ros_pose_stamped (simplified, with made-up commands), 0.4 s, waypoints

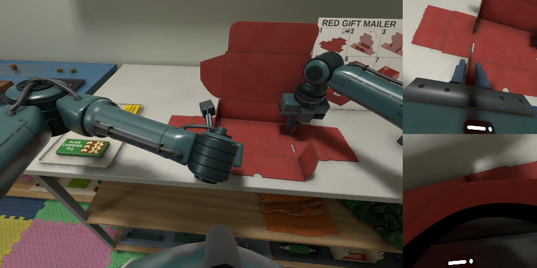R 561 -232 16, 13 -1 -99, -5 -100 0, 2. L 427 3 46, 71 -2 -71, -3 -100 -1, 24. Base. Head 5 43. Camera 108 8 394, 73 6 -68, 9 -100 0
right_pose: {position: {x: 0.5608, y: -0.2322, z: 0.0159}, orientation: {x: 0.998, y: -0.023, z: 0.064, w: 0.002}}
right_gripper: {position: 0.0025}
left_pose: {position: {x: 0.4269, y: 0.0027, z: 0.0459}, orientation: {x: 0.923, y: -0.018, z: 0.384, w: 0.001}}
left_gripper: {position: 0.0241}
base: {forward: 0.0000, left: 0.0000, turn_left: 0.000}
head: {pan: 0.086, tilt: 0.750}

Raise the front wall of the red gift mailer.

right_pose: {position: {x: 0.5626, y: -0.2322, z: -0.0079}, orientation: {x: 0.998, y: -0.017, z: 0.056, w: 0.008}}
right_gripper: {position: 0.0000}
left_pose: {position: {x: 0.4290, y: 0.0020, z: 0.0418}, orientation: {x: 0.925, y: -0.022, z: 0.380, w: 0.003}}
left_gripper: {position: 0.0002}
base: {forward: 0.0001, left: 0.0000, turn_left: 0.000}
